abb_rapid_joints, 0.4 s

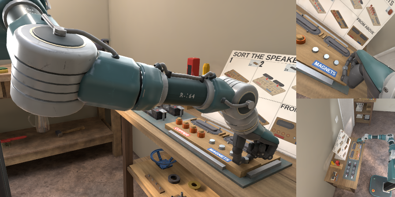R joints 5 70 -15 83 75 -40 -4, 510 -493 22, 2 4 -100, 100 0 2, 4, tips 18 33 106, 18 59 108, 7 45 63, -10 43 56, -22 42 51. Torso joints 727. Base. Camera 58 -802 334, 46 84 -28, 88 -48 0
MoveAbsJ [5.0,70.0,-15.2,82.7,75.4,-40.4,-3.6], vmax, fine, tool0;
g_MoveTo 3.8;
Set_thumb [17.8,32.8,106.5];
Set_index [18.2,58.5,108.3];
Set_middle [6.7,44.7,63.0];
Set_ring [-9.9,42.9,55.8];
Set_little [-21.8,41.9,51.0];
Set_torso [727.2];
Set_base [0.0,0.0,0.0];

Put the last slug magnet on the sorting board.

MoveAbsJ [5.2,70.0,-15.2,82.6,75.6,-40.5,-3.8], vmax, fine, tool0;
g_MoveTo 3.7;
Set_thumb [17.8,31.8,106.5];
Set_index [18.4,59.6,108.3];
Set_middle [6.7,44.8,63.0];
Set_ring [-10.0,42.3,56.0];
Set_little [-21.1,41.0,51.6];
Set_base [0.0,-0.1,0.0];
